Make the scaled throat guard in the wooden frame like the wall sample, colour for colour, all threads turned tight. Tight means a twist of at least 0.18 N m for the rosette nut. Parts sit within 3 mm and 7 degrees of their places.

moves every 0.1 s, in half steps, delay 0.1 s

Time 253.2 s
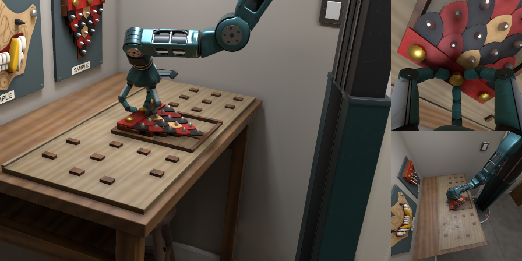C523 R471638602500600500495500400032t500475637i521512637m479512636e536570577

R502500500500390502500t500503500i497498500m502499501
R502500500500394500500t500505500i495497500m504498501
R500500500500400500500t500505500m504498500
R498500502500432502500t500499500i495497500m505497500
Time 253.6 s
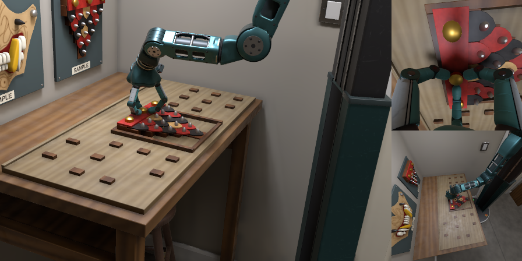C523 R471638602501600500569499427026t500478637i518510637m481511637e548574577

R500502502500476502500i499500499m505497499
R500502500500528500500t500501499i497498498m502499499
R500502500500570500500t500506497i493496495m506496495
R500502500500594500500t500510495i488493492m511494492
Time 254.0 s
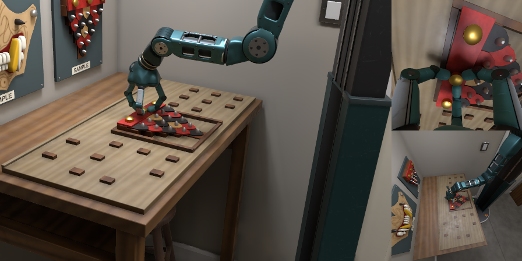C523 R471638602500600500572500430024t500478637i517510637m483510637e548574577

R498500500500606500500t500510494i488493491m512493491
R498500500500612500500
R498498502500612500500
R498500502500612500500i489494492
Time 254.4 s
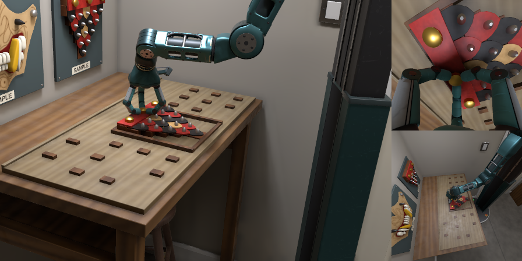C523 R471639602499600500501500400021t500480636i515509636m484509636e535569577

R498498502500612498500
R500498502500612498500
R500498502500610500500
R500498502500610500500
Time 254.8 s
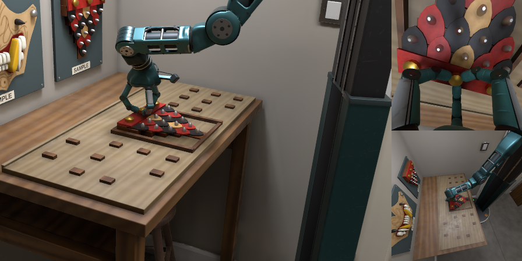C523 R471639602500600500427500432021t500480636i515509636m484509636e519560581

R502498502498612500500
R502498502498612500500
R502498502498612498500
R504498499498612500500
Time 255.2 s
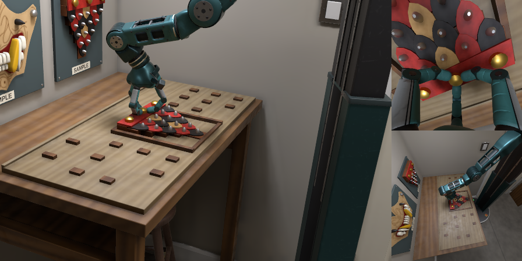C523 R471639602500600501400500508021t500480636i515509636m484509636e511552589

R504498499498612500500
R504498499498612500500
R504500499498612502500
R504500497498612502500i487494492
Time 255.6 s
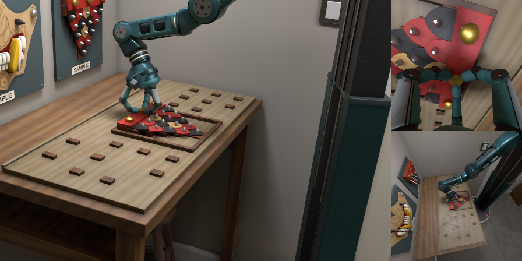C523 R471639603501600501438500579021t500480636i516509636m484509636e518557594

R502500498498614502500i487494492
R502500498498612502500i487494491
R502500498498612502500i487494491
R502500498498614502500i487494491
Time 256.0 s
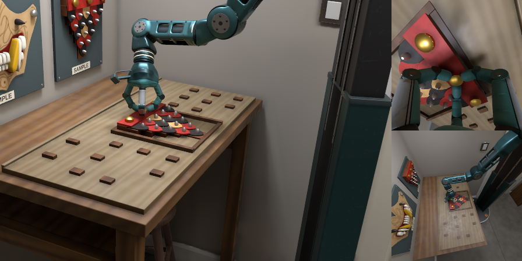C523 R471639603501600501517499599021t500480636i516509636m484509636e533567591

R502500498501614504500i487494491
R502500498501612504500i487494491m512494492
R502498498500612502500i487494491
R500498498500608502500t500504497i493497496m506497496
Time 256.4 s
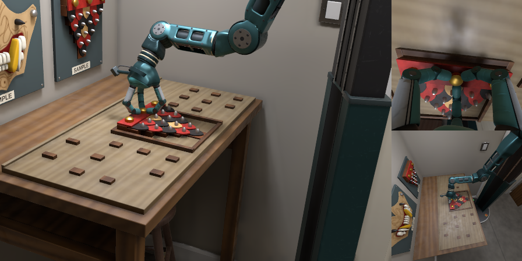C523 R471639603502600500584499554021t500480636i516509636m484509636e546573584

R500498498501600504500t500501500i499500500m500500501
R500498498501586504500t500499500i501500500m499500500
R498498498501552504500t500499500i502501500m499501500
Rt500498499m498501499
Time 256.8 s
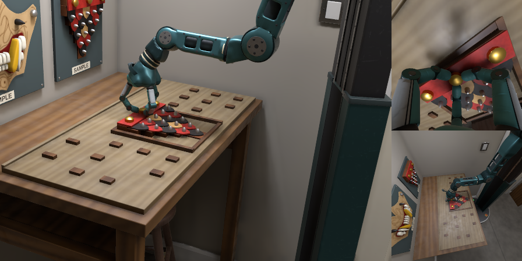C523 R472639602501600499599499489024t500478637i517510637m483510636e551574579

Rt500497499i502501499m498501499
Ri503501500m497502500
Rt500499500i502501500m498501500
Ri502501500
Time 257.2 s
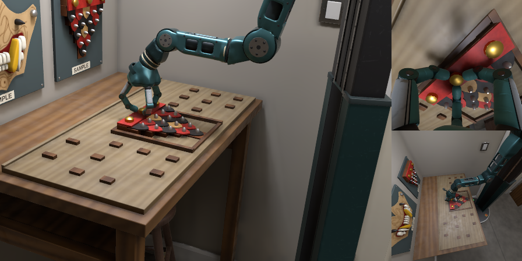C523 R471639602500600499599500486030t500476636i519511636m480511636e551574579

R502500500500476500500t500500501m499501501
R502500500500440500500
R498500500500414500500
R498500502500398500500
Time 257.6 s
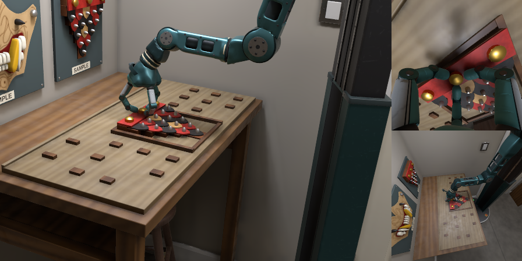C523 R472639602500600500599500515032t500475637i521512636m479512636e549574581

R498500502500390500500
R498500502500390500500
R498500502500390500500
R498500500500388500500
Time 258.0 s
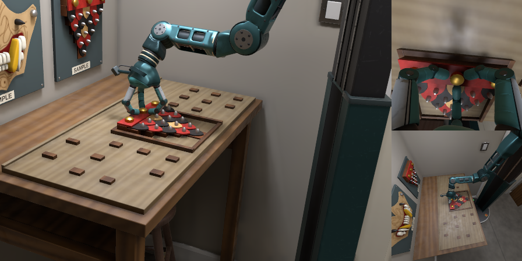C523 R472639602501600500558499582032t500475637i521512636m479512637e538569589

R498498500500388500500
R500498500500388500500
R500500500500390498500
R500500498500390498500
